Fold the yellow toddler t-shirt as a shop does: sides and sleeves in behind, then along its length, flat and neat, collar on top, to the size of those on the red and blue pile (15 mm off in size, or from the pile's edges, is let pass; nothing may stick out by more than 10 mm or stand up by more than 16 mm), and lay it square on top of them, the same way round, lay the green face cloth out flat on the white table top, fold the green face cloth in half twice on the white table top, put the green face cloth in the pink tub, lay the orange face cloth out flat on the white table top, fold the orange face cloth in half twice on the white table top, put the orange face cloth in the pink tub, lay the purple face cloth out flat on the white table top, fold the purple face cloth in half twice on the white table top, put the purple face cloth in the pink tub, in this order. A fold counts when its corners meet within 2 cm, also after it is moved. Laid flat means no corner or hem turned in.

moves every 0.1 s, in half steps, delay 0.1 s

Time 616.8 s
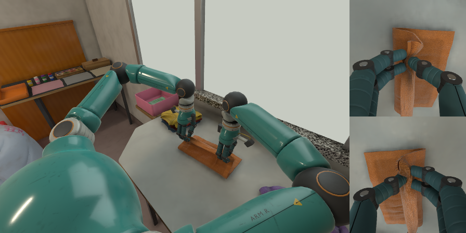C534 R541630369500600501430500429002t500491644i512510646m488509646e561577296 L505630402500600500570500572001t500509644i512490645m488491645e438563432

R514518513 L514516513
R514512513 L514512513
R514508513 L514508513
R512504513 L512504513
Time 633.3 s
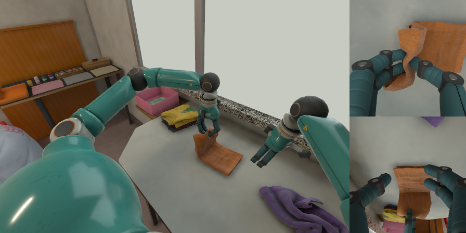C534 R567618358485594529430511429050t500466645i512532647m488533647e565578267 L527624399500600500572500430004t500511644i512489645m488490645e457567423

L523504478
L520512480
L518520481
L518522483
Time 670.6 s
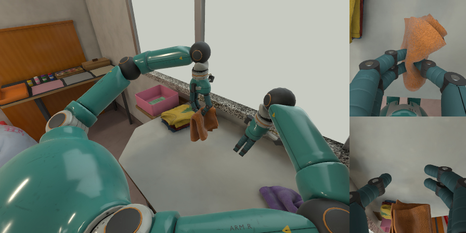C534 R556618371485595528431510429049t500467645i512532646m488533646e554577281 L519599407500600500567500426005t500517646i512495647m488495648e450557429

L480482537
L480482541
L479482545
L477484546500502500500
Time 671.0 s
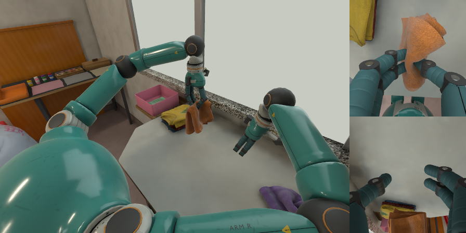C534 R556618371485595528431510429049t500467645i512532646m488533646e554577281 L515595415500600500566499425005t500517646i512495647m488495648e445556432

L475486546
L474488550
L471490551
L471494553500502500500
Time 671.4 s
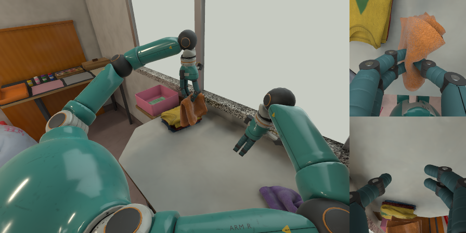C534 R556618371485595528431510429049t500467645i512532646m488533646e554577281 L509592426500600500566499425005t500517646i512495647m488495648e439556436

L469494555
L466494557
L466494558
L466494560e467496514
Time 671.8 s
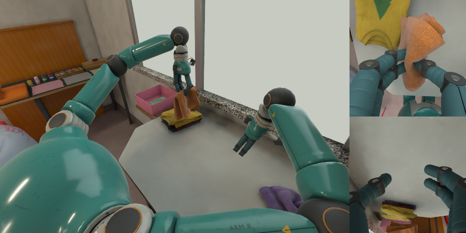C534 R556618371485595528431510429049t500467645i512532646m488533646e554577281 L502590438501600499565499424005t500517646i512495647m488495648e432556441

L464494560
L464494560502502500500
L463496562
L463496562e470496508
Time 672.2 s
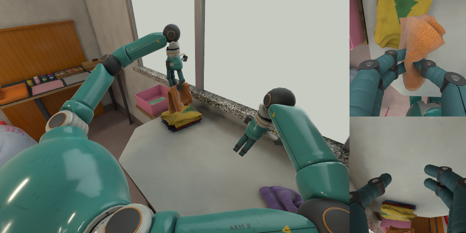C534 R556618371485595528431510429049t500467645i512532646m488533646e554577281 L494589451500600500565500424005t500517646i512495647m488495648e424556444

L462498560e468490506
L462496560e473494505
L464496560e478502506
L464500560e482504507
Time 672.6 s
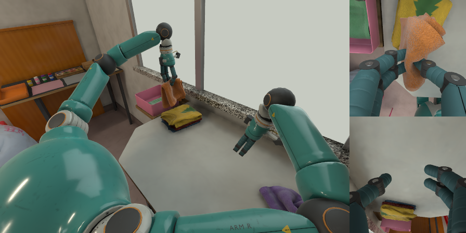C534 R556618371485595528431510429049t500467645i512532646m488533646e554577281 L485589464500600500564500424005t500517646i512495647m488495648e418556445

L464500560500502500500
L464500560
L461500562
L461502562
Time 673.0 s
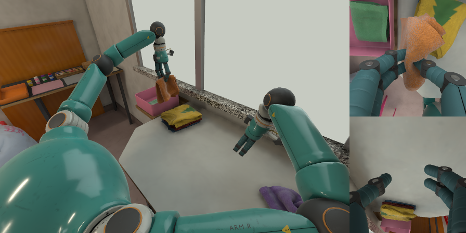C534 R556618371485595528431510429049t500467645i512532646m488533646e554577281 L477589477500600500564499423005t500517646i512495647m488495648e415557447

L464504560
L466504557
L470504549
L473506542
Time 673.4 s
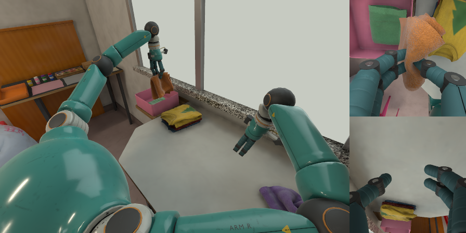C534 R556618371485595528431510429049t500467645i512532646m488533646e554577281 L468589490500600499564499423005t500517646i512495647m488495648e414558447

L479506533
L483508523
L489520516
L489532512
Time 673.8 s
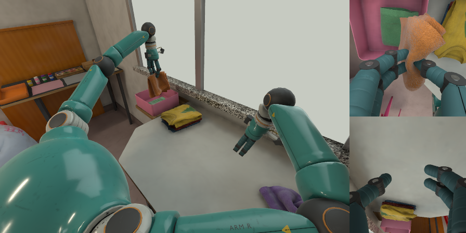C534 R556618371485595528431510429049t500467645i512532646m488533646e554577281 L464591497500600500564500423005t500517646i512495647m488495648e416559447

L494538509
L497536505
L498522502
hold
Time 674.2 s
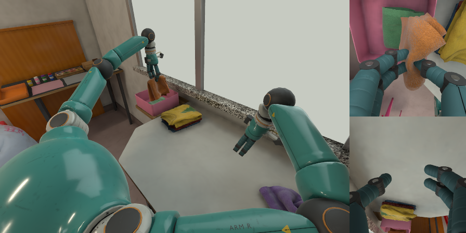C534 R556618371485595528431510429049t500467645i512532646m488533646e554577281 L462598500500600500564500423005t500517646i512495647m488495648e412562449

L500500500
hold
hold
hold
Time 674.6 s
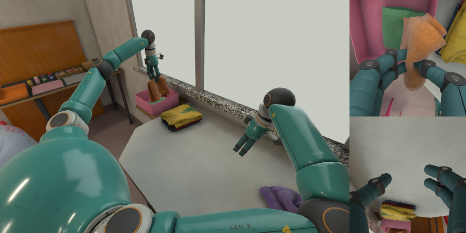C534 R556618371485595528431510429049t500467645i512532646m488533646e554577281 L462599500500600500564500423005t500517646i512495647m488495648e411563450

hold
hold
hold
hold
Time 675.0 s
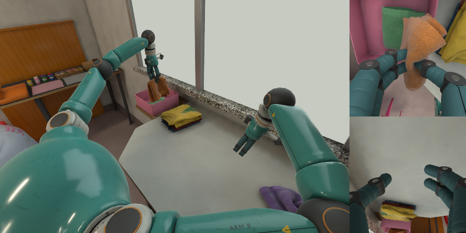C534 R556618371485595528431510429049t500467645i512532646m488533646e554577281 L462599500500600500564500423005t500517646i512495647m488495648e411563450

hold
hold
hold
hold
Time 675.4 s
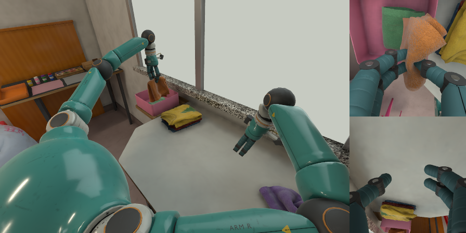C534 R556618371485595528431510429049t500467645i512532646m488533646e554577281 L462599500500600500564500423005t500517646i512495647m488495648e411563450

hold
hold
hold
hold
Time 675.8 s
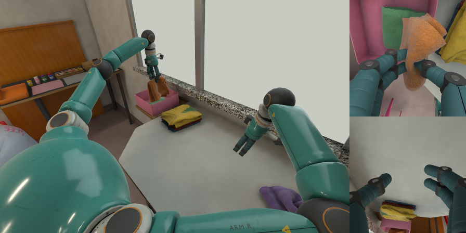C534 R556618371485595528431510429049t500467645i512532646m488533646e554577281 L462599500500600500564500423005t500517646i512495647m488495648e411563450

hold
hold
L499510504
L498520508
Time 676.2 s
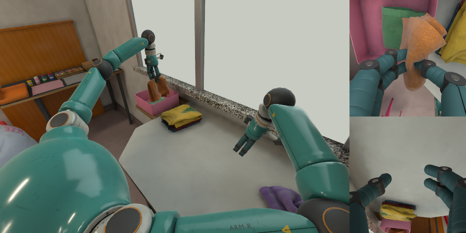C534 R556618371485595528431510429049t500467645i512532646m488533646e554577281 L462599500500600500564500423005t500517646i512495647m488495648e411563450

L500524508
L503522507
L508520502
L513518494
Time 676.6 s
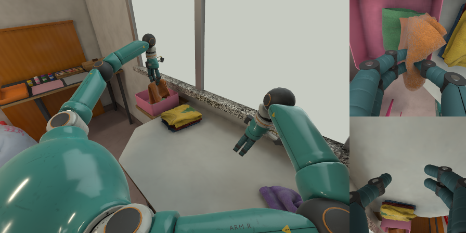C534 R556618371485595528431510429049t500467645i512532646m488533646e554577281 L462604501500600500564500423005t500517646i512495647m488495648e411565450

L519512485
L520506480
L521502478
L519502477
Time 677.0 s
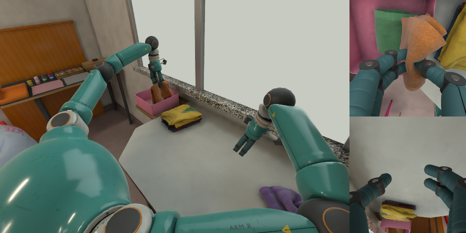C534 R556618371485595528431510429049t500467645i512532646m488533646e554577281 L466607498500600500564500423005t500517646i512495647m488495648e412566450

L514502480
L511500486
L506500491
hold
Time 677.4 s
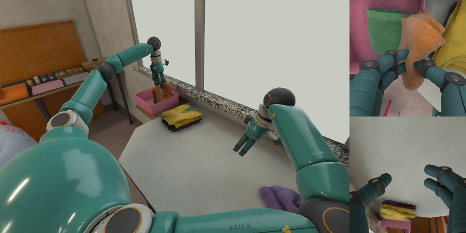C534 R556618371485595528431510429049t500467645i512532646m488533646e554577281 L469607494500600500564500423005t500517646i512495647m488495648e412566450

L500500500
hold
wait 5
L497504504
L495512505
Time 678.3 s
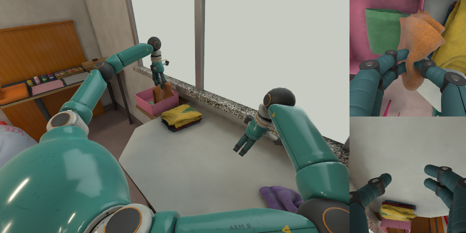C534 R556618371485595528431510429049t500467645i512532646m488533646e554577281 L469607494500600500564500423005t500517646i512495647m488495648e412566450

L494516509e496502501
L492514511e496498501
L489510514
L487510516
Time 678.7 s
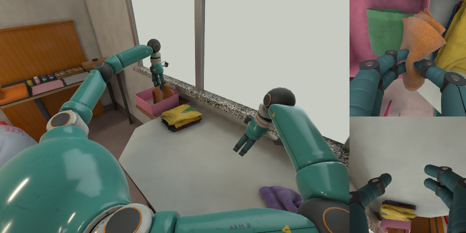C534 R556618371485595528431510429049t500467645i512532646m488533646e554577281 L468610496500600500564500423005t500517646i512495647m488495648e411566451

L486512518
L486510520
L486510518
L489510514
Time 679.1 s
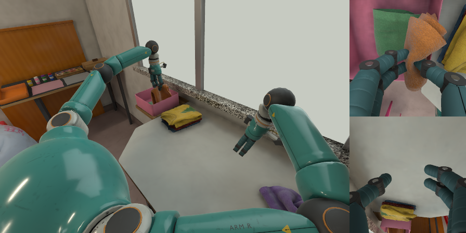C534 R556618371485595528431510429049t500467645i512532646m488533646e554577281 L464612500500600500564500423005t500517646i512495647m488495648e410567451

L489510512
L492508511
L495504507
hold
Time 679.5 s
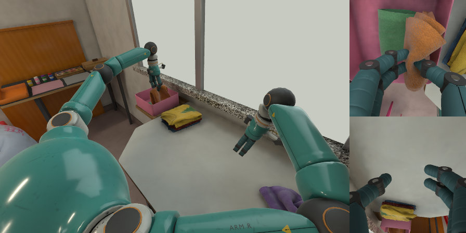C534 R556618371485595528431510429049t500467645i512532646m488533646e554577281 L462614503500600500564500423005t500517646i512495647m488495648e410568452

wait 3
L503494496498502498500
L505488493496504497500
L508484489496504497500
L511482486496506497500
